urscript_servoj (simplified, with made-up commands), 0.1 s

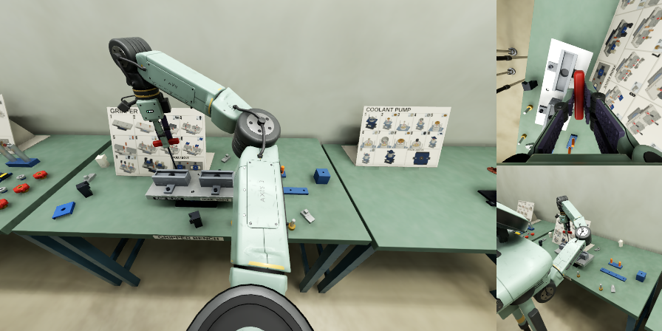R joints 6 109 -74 71 -77 111 -38, 716 296 233, 0 0 -100, 95 30 0, 15. Torso joints 621. Base. Head 1 41. Camera 240 2 539, 76 2 -65, 2 -100 0
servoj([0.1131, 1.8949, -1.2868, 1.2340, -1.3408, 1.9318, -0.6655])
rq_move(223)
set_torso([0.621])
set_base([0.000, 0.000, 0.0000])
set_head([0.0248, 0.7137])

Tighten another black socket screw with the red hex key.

servoj([0.1155, 1.9064, -1.3033, 1.2287, -1.3250, 1.9209, -1.1523])
rq_move(255)
set_base([0.000, 0.000, 0.0001])
